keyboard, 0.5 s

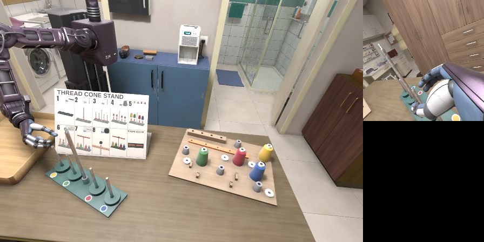R -438 503 501, 92 39 1, 2 -3 -100, 30, tips 13 18 104, 20 60 105, 5 61 105, -8 33 55, -18 33 49. Base. Camera 1516, 5 61 79, 100 -7 0

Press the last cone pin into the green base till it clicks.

> d2 w8 x1
